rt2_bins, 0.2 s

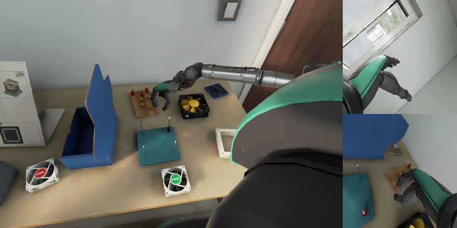R 488 -337 62, -4 18 -98, 95 31 2, 22, tips 15 28 124, 24 66 125, 7 66 126, -10 41 66, -21 39 59. L 407 436 742, 99 -7 14, -3 -96 -27, 96, tips 15 12 123, 21 -106 124, 4 -106 125, -13 -107 122, -28 -104 102. Base. Head -39 46. Camera 89 -51 567, 50 -44 -75, -63 -78 4

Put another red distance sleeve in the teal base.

0 164 118 130 131 129 101 194 128 128 128 128 128 128 128 128 128 128 128 128 128 128 128 128 128 128 128 128 128 0 128 128 128 128 128 128 128 128 128 128 128 128 128 128 128 128 128 128 128 128
